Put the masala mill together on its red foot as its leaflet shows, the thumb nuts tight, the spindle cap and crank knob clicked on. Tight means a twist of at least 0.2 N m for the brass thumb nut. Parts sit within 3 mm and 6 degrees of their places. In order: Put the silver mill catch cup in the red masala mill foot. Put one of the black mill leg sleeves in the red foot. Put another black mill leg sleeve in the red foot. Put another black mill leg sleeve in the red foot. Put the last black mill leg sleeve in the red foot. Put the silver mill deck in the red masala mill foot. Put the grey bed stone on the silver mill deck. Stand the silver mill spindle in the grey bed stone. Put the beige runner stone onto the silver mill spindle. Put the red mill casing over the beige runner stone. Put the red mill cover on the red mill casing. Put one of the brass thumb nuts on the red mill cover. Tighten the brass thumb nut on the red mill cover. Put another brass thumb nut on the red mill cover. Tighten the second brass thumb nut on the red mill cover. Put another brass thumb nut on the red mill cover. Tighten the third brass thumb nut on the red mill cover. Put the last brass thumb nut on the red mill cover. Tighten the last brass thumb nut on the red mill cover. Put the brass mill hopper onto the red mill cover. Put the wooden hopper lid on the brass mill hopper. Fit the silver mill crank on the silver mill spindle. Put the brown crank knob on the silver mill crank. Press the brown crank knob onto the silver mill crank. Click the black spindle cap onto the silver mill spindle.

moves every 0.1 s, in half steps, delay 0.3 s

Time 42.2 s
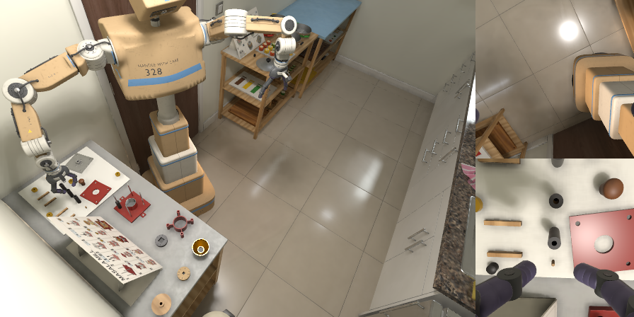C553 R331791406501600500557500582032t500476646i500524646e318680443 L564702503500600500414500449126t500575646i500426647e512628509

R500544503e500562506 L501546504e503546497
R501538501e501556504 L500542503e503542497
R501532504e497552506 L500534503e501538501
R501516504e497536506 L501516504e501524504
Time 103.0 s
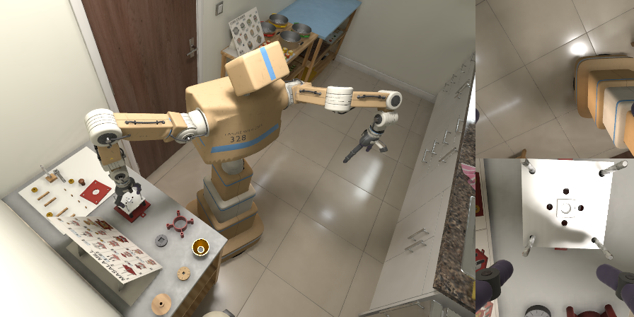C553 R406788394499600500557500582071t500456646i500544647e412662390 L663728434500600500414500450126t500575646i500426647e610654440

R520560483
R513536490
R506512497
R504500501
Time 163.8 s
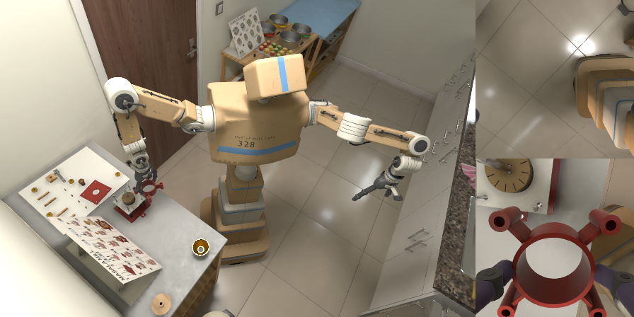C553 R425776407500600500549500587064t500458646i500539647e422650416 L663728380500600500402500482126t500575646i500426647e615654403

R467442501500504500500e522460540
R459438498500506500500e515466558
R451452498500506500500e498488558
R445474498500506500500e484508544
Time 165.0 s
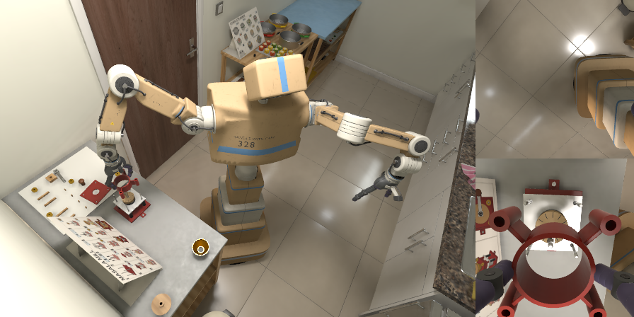C553 R398765404500600500557500582064t500458646i500539647e421648430 L663728380500600500402500482126t500575646i500426647e616654403

R501546501
R503534503
R503514503
R503500503
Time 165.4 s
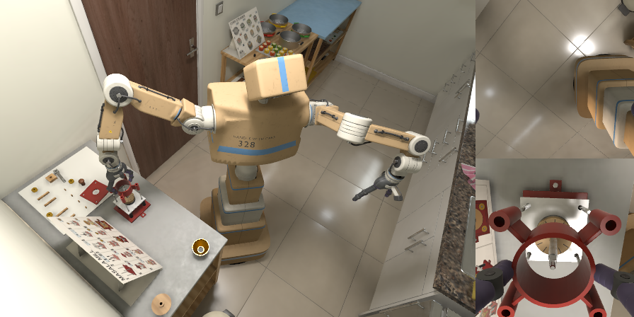C553 R397776404500600500557500582064t500458646i500539647e415656427 L663728380500600500402500482126t500575646i500426647e616654403

hold
hold
hold
R500500503
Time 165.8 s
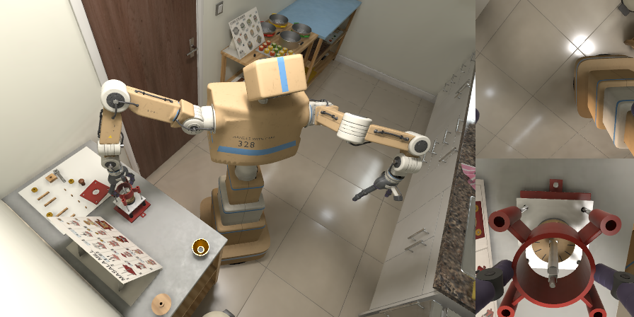C553 R397781404500600500557500582064t500458646i500539647e413660426 L663728380500600500402500482126t500575646i500426647e616654403

R503502503
R503504503
R503506503
R500508503
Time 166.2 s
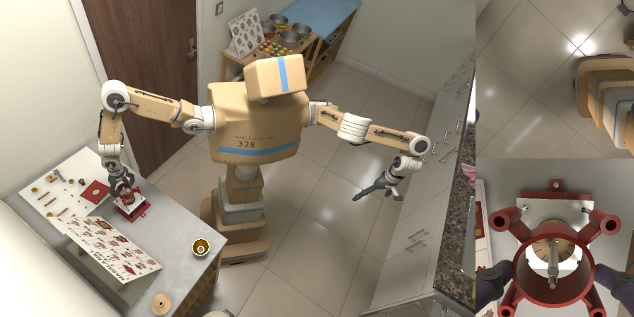C553 R397782404500600500557500582064t500458646i500539647e412660426 L663728380500600500402500482126t500575646i500426647e616654403

R500508503
R503506503
R503506503
R503508503
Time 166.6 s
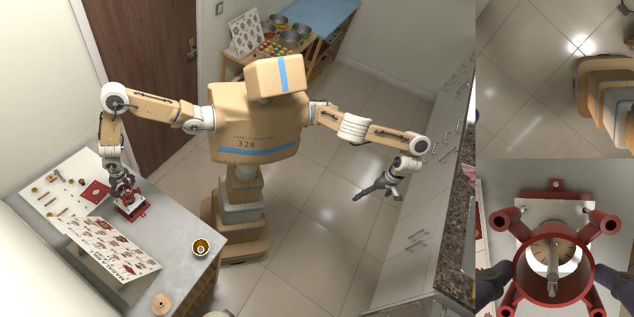C553 R397784404500600500557500582064t500458646i500539647e412662426 L663728380500600500402500482126t500575646i500426647e616654403

R501508501
R501506501
R503506503
R501508504
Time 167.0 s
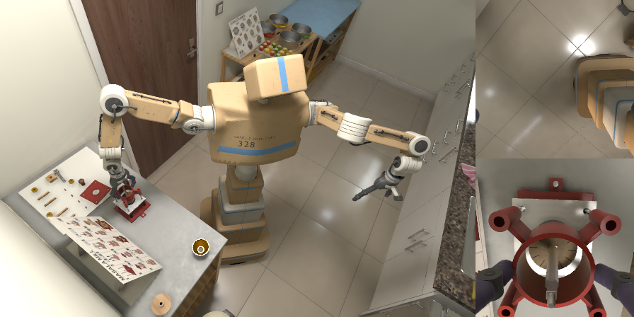C553 R397787404500600500557500582064t500458646i500539647e411664425 L663728380500600500402500482126t500575646i500426647e616654403

R500508503
R501506501
R503506503
hold
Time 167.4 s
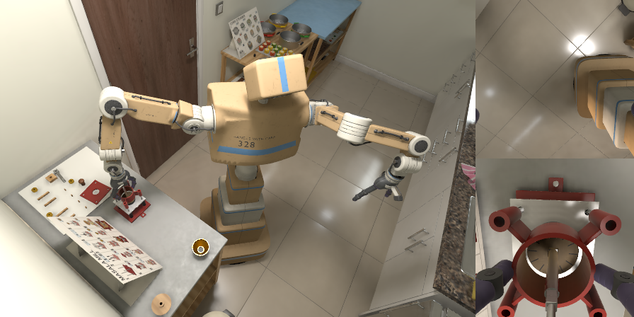C553 R397789404500600500557500582064t500458646i500539647e410667425 L663728380500600500402500482126t500575646i500426647e616654403

hold
hold
R501512501
R501528501
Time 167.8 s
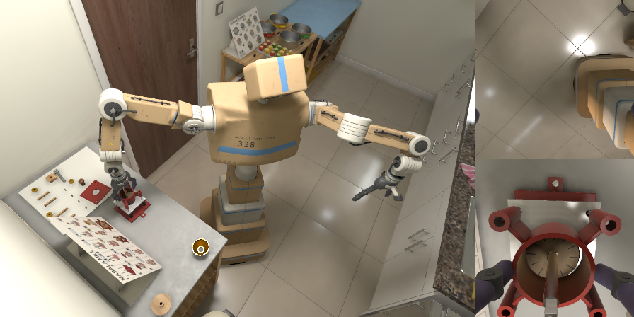C553 R397791404500600500557500582064t500458646i500539647e409669425 L663728380500600500402500482126t500575646i500426647e616654403

R501530501
R501524501
R503510503
R503500503
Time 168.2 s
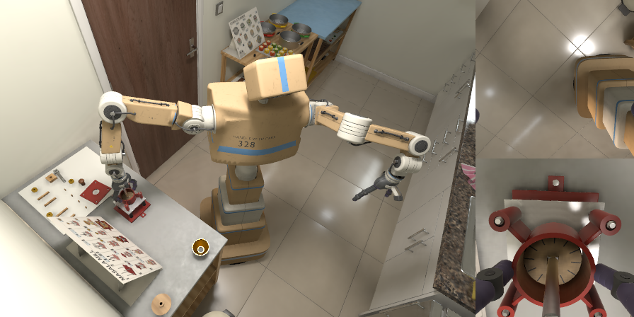C553 R397795404500600500557500582064t500458646i500539647e408672424 L663728380500600500402500482126t500575646i500426647e616654403

hold
hold
R500498503
Rt500508501i500486500
Rt500493504i500504504
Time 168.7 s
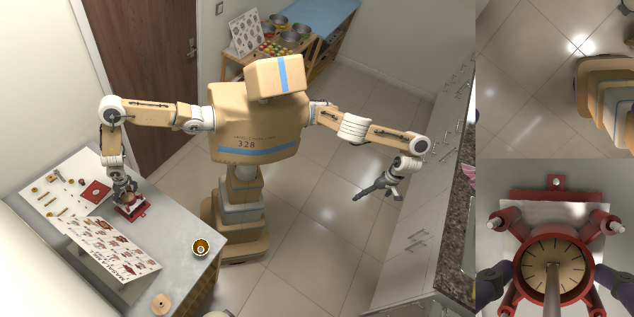C553 R397798404500600500557500582064t500458646i500539647e407675424 L663728380500600500402500482126t500575646i500426647e616654403

Rt500477503i500524503
Rt500473499i500531499
Rt500477496i500524497
R503496503t500488497i500515497
Rt500498499i500507498
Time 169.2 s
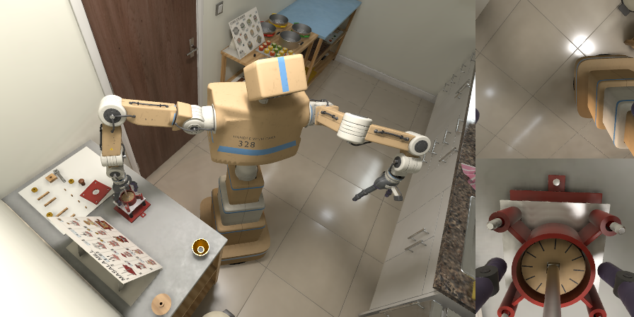C553 R397798404500600500557500582093t500443650i500553651e407675424 L663728380500600500402500482126t500575646i500426647e616654403

Rt500499500i500504499
Rt500498499
hold
R501486501t500511500i500488500
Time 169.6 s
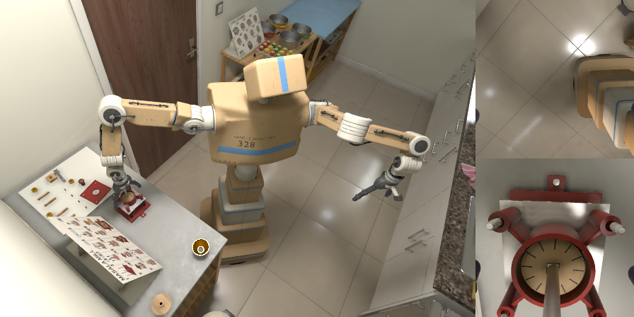C553 R397798404500600500557500582126t500428647i500573647e407675424 L663728380500600500402500482126t500575646i500426647e616654403

R503468503t500513500i500488500
R501448504t500512500i500490499
R503432503t500507499i500491499
R501422501t500505500i500489500
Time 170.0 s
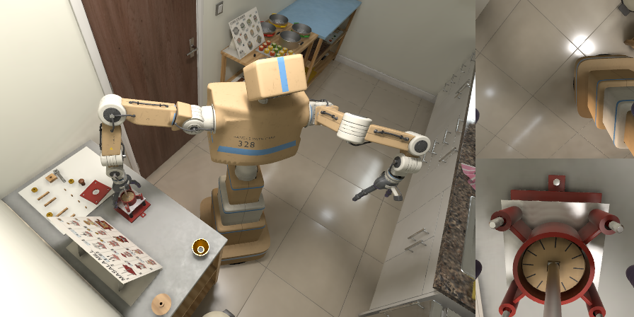C553 R397796404500600500557500582118t500432647i500567648e407674424 L663728380500600500402500482126t500575646i500426647e616654403

R501420501t500505500i500488500
R501428504t500506500i500488500
R500444503t500507500i500489495
R500464503t500508500i500488490
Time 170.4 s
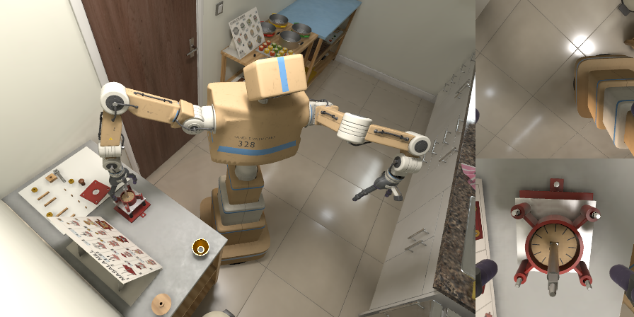C553 R397782404499600500557501582094t500443646i500554647e412662426 L663728380500600500402500482126t500575646i500426647e616654403

R501484501t500508500i500487485
Rt500508496i500490488
Rt500508493i500497494
Rt500508490i500498498
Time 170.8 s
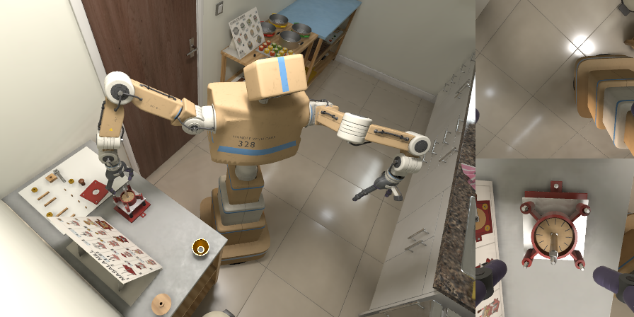C553 R397772404500600500557500582069t500452646i500538640e417653428 L663728380500600500402500482126t500575646i500426647e615654403

Rt500511488
Rt500508498i500495499 B496497502
Rt500498503i500499500 B491492504
R498498507500500500500t500498499 B484486507
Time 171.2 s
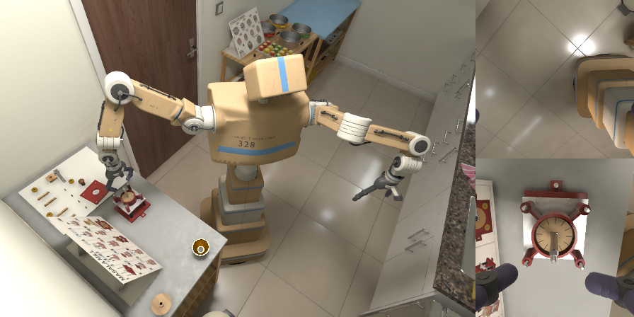C553 R397772404500600500557500582051t500463637i500531631e417653428 L663728380500600500402500482126t500575646i500426647e616654403

Rt500501493 B478481511
Rt500504494 B473476513
Rt500501500i500497499 B468471515
Rt500503500i500492497 B464468517
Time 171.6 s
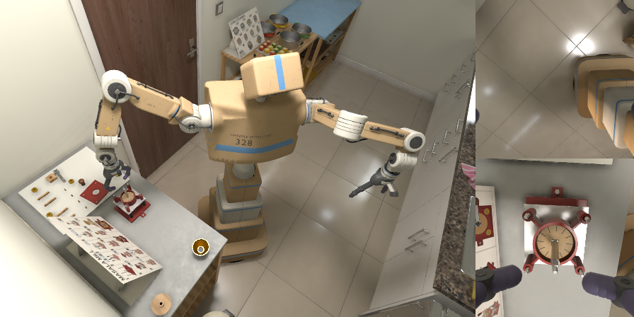C553 R393771406500600500556500583047t500466635i500529631e413653430 L660728386500600500402500480126t500575646i500426647e612654407

Rt500499500i500499499 B463467518
Rt500501498i500503501 B460464519
B459463520
B461464519
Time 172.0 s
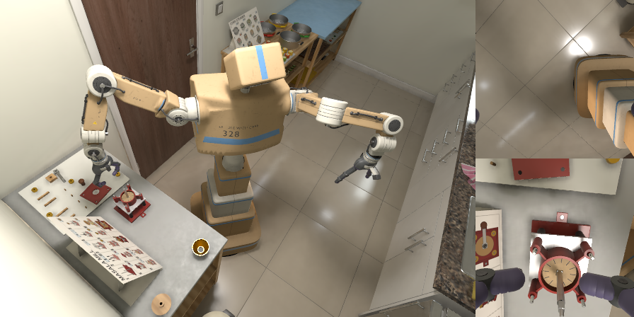C553 R380772410500600500552500586039t500469632i500525629e400653435 L647728404500600500403500476126t500575646i500426647e600654421

B462466518
B466469516
B469472515
B474477513
